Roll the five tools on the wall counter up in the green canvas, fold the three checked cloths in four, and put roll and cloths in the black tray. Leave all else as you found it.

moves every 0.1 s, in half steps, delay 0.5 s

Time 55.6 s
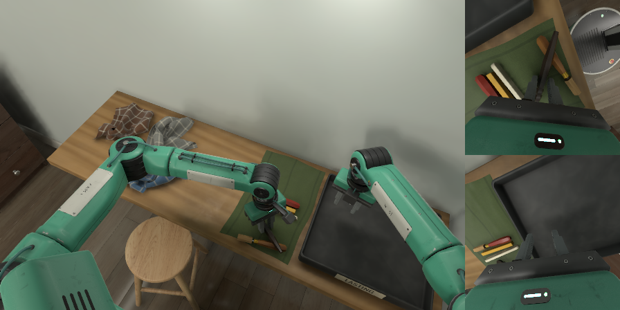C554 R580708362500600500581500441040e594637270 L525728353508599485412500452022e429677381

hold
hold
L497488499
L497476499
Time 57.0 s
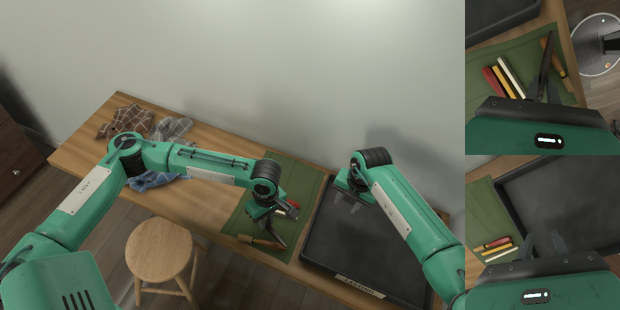C554 R580708362500600500581500441040e594637270 L524723354507599488418499443018e429673381

L495500517506470506500
L496500514506472504500e508492497
L499506509503480503500e508494497
L500512506503488501500
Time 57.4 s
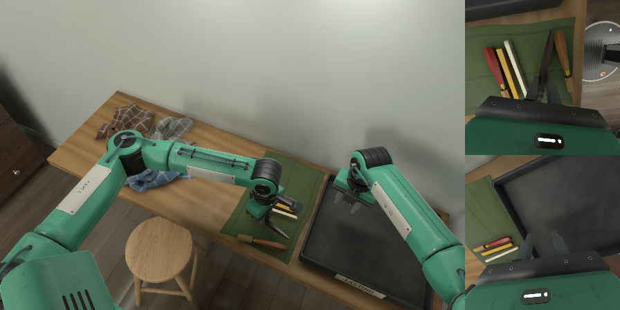C554 R580708362500600500581500441040e594637270 L523723358505600494433499426018e430671381

L499522504
L499524503500496500500
L499522503
L498514501500498500500
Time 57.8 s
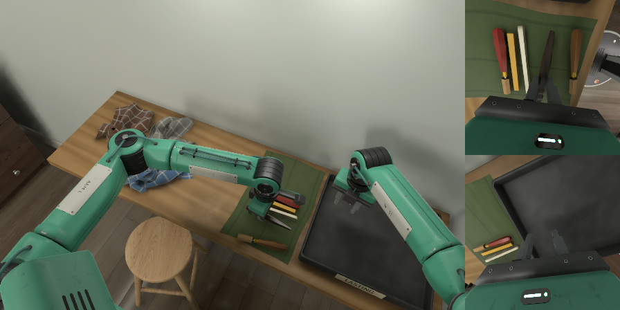C554 R580708362500600500581500441040e594636270 L523724362501600499450500413018e431670381

L497506499
hold
hold
L497498499500500500510
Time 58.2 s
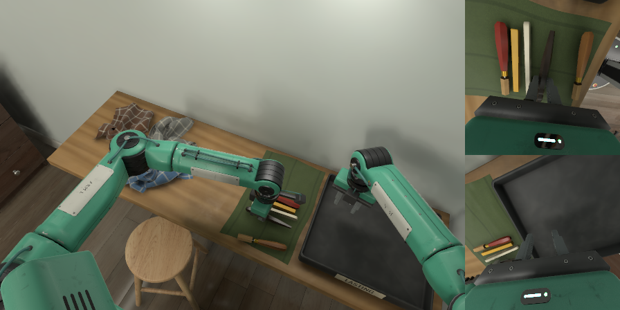C554 R580708362500600500581500441040e594637270 L523728363500600500456500410018e431671380

L497498499500500500508
hold
hold
hold
